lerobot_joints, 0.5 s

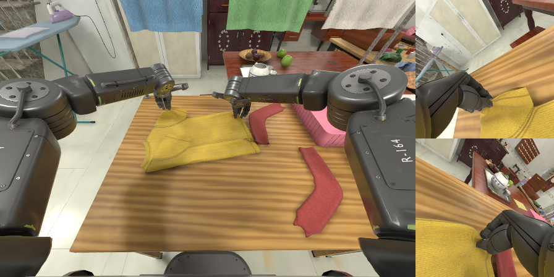R joints 102 17 -121 73 -110 66 -85, 663 -129 815, 0 0 -100, 87 -50 0, 0, tips 13 30 105, 18 41 105, 7 41 105, -11 38 102, -24 40 92. L joints 98 26 -109 70 66 -65 76, 687 174 840, -1 0 -100, -93 -38 1, 0, tips 13 -34 106, 18 -44 106, 4 -40 106, -10 -38 102, -23 -40 92. Torso joints 582. Base. Head 0 48. Camera 133 0 1250, 67 0 -75, 0 -100 0
{"right_j1.pos": 102.4, "right_j2.pos": 17.4, "right_j3.pos": -121.1, "right_j4.pos": 73.1, "right_j5.pos": -110.0, "right_j6.pos": 65.9, "right_j7.pos": -85.2, "right_grip.pos": 0, "right_thumb_x.pos": 12.8, "right_thumb_y.pos": 29.6, "right_thumb_z.pos": 104.8, "right_index_x.pos": 18.0, "right_index_y.pos": 40.6, "right_index_z.pos": 105.0, "right_middle_x.pos": 6.6, "right_middle_y.pos": 41.1, "right_middle_z.pos": 105.4, "right_ring_x.pos": -10.6, "right_ring_y.pos": 37.8, "right_ring_z.pos": 102.4, "right_little_x.pos": -23.6, "right_little_y.pos": 40.3, "right_little_z.pos": 91.7, "left_j1.pos": 98.3, "left_j2.pos": 25.5, "left_j3.pos": -109.3, "left_j4.pos": 69.6, "left_j5.pos": 66.4, "left_j6.pos": -64.7, "left_j7.pos": 75.6, "left_grip.pos": 0, "left_thumb_x.pos": 12.7, "left_thumb_y.pos": -34.0, "left_thumb_z.pos": 105.7, "left_index_x.pos": 17.8, "left_index_y.pos": -44.1, "left_index_z.pos": 106.1, "left_middle_x.pos": 4.3, "left_middle_y.pos": -40.4, "left_middle_z.pos": 106.4, "left_ring_x.pos": -10.4, "left_ring_y.pos": -38.3, "left_ring_z.pos": 102.0, "left_little_x.pos": -22.9, "left_little_y.pos": -39.9, "left_little_z.pos": 91.9, "t1.pos": 581.8, "forward.pos": 0.0, "left.pos": 0.0, "turn_left.pos": 0.0, "pan.pos": 0.0, "tilt.pos": 48.1}

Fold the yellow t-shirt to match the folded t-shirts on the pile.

{"right_j1.pos": 103.5, "right_j2.pos": 19.2, "right_j3.pos": -121.5, "right_j4.pos": 76.3, "right_j5.pos": -111.9, "right_j6.pos": 63.5, "right_j7.pos": -87.2, "right_grip.pos": 0, "right_thumb_x.pos": 17.4, "right_thumb_y.pos": 63.1, "right_thumb_z.pos": 87.1, "right_index_x.pos": 15.2, "right_index_y.pos": 21.3, "right_index_z.pos": 94.9, "right_middle_x.pos": 4.6, "right_middle_y.pos": 32.4, "right_middle_z.pos": 99.7, "right_ring_x.pos": -10.6, "right_ring_y.pos": 38.6, "right_ring_z.pos": 102.2, "right_little_x.pos": -23.3, "right_little_y.pos": 40.5, "right_little_z.pos": 91.7, "left_j1.pos": 100.6, "left_j2.pos": 27.9, "left_j3.pos": -109.3, "left_j4.pos": 76.0, "left_j5.pos": 64.5, "left_j6.pos": -66.4, "left_j7.pos": 78.2, "left_grip.pos": 0, "left_thumb_x.pos": 17.4, "left_thumb_y.pos": -70.1, "left_thumb_z.pos": 85.2, "left_index_x.pos": 15.9, "left_index_y.pos": -23.5, "left_index_z.pos": 95.9, "left_middle_x.pos": 4.1, "left_middle_y.pos": -28.7, "left_middle_z.pos": 99.6, "left_ring_x.pos": -10.3, "left_ring_y.pos": -38.9, "left_ring_z.pos": 101.7, "left_little_x.pos": -22.7, "left_little_y.pos": -40.2, "left_little_z.pos": 91.9, "t1.pos": 581.9, "forward.pos": 0.0, "left.pos": 0.0, "turn_left.pos": 0.0, "pan.pos": 0.0, "tilt.pos": 48.0}
